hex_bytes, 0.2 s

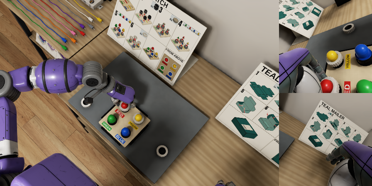R 180 719 17, 0 100 0, 77 0 63, 96, tips 15 -12 123, 21 106 124, 4 106 125, -13 107 122. L -62 917 367, 0 100 0, -98 0 18, 25, tips 15 -19 124, 15 -72 125, 7 -45 62, -10 -43 55. Base. Camera 987, 0 91 42, 100 0 0

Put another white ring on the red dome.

8008008008008008000008008008008008008008008008008008008008057FB8037FF7FAC8CE55800800800800800800800800800800800800800800800
